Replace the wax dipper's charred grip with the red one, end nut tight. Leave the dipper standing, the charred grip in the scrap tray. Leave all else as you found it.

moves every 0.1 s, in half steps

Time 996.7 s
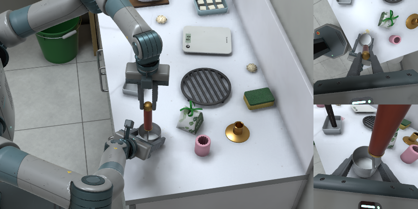C549 R503868538542557571586500449079e464780422 L499818527500600500598500483028e455761600

L497500502500636500500
L497500502500636500500
L497500502501636502500
L497500502501636502500
L497500502502636499500
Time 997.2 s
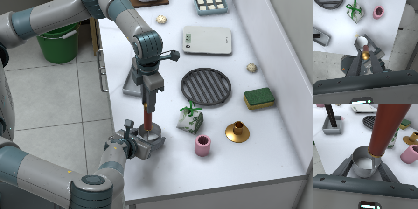C549 R503868538542557571586500448079e464780422 L499818527500600500535500406028e457767600

L497500502502636499500
L497500502502636499500e507518493
L497500502502628499500
L497500502503590501500
L497500502503546501500
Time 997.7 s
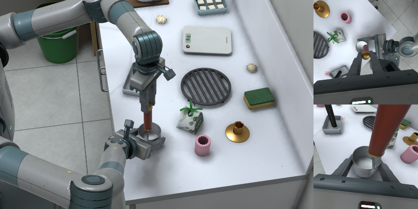C549 R503868538543557571586500448079e465780422 L499818527500600500443500418028e459771600

hold
hold
hold
L498498504500454500513
L498498504500408500500
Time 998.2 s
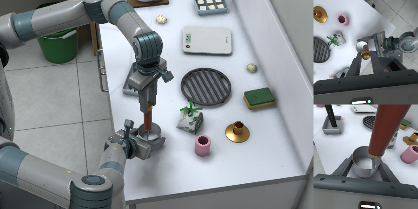C549 R503868538542557571586500449079e465780422 L499818527500600500443500418041e459771599

L497498502500376500500
L496498500502366499500
L497498502502364499500
L498498501500364500500e491476496
L497496502500364500500
